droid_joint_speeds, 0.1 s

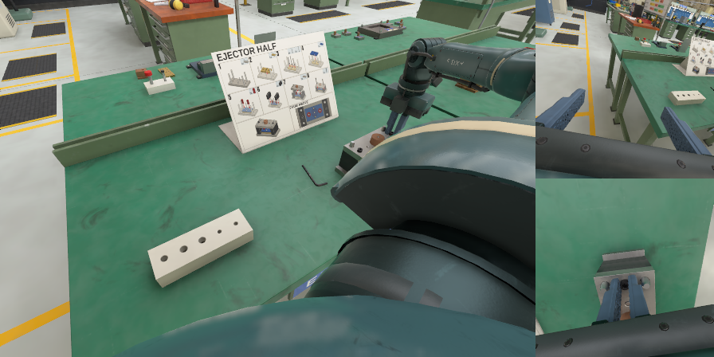R joints 69 101 -82 65 -80 80 59, 239 -729 102, 0 0 -100, -100 10 0, 12. L joints -30 30 76 133 -67 83 -35, 277 390 265, 79 -53 -32, -56 -83 0, 110. Torso joints 388. Base. Head -46 45. Camera 86 -58 498, 49 -50 -71, -72 -70 0

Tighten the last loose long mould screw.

[0.00, 0.00, 0.00, 0.00, 0.00, 0.00, 0.00, 1.00, 0.00, 0.00, 0.00, 0.00, 0.00, 0.00, 0.00, 0.00, 0.000, 0.000, 0.000, 0.00, 0.00, 0.00]
